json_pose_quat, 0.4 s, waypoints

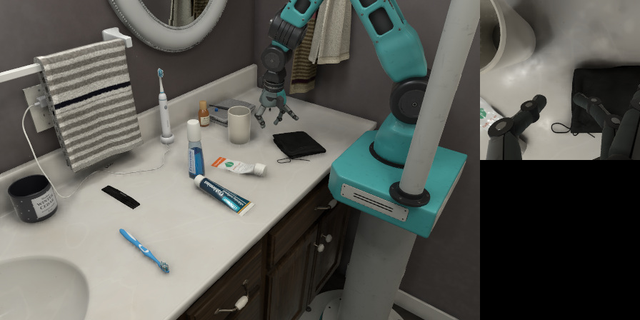R 404 72 84, 12 -8 -99, -45 -89 2, 30, tips 0 -23 122, 19 85 110, 0 22 123, -19 85 110. Camera -186 969 635, 52 -66 -54, -78 -62 0
{"arm": {"position": [0.404, 0.072, 0.084], "rotation": [0.027, 0.970, -0.231, 0.066], "gripper": 0.030, "thumb": [0.000, -0.023, 0.122], "index": [0.019, 0.085, 0.110], "middle": [0.000, 0.022, 0.123], "ring": [-0.019, 0.085, 0.110]}}

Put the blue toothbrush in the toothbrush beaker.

{"arm": {"gripper": 0.106, "thumb": [0.000, -0.063, 0.122], "index": [0.019, 0.086, 0.109], "middle": [0.000, 0.062, 0.124], "ring": [-0.019, 0.086, 0.109]}}
